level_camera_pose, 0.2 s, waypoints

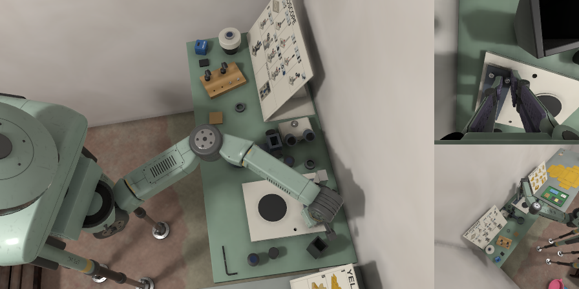R 181 1244 300, -1 100 9, -91 3 -41, 16. Base. Camera 1295, -9 90 42, 100 10 0
R545811325499600509409503459016 B500500500

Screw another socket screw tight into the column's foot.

R545811325499600509471509405016
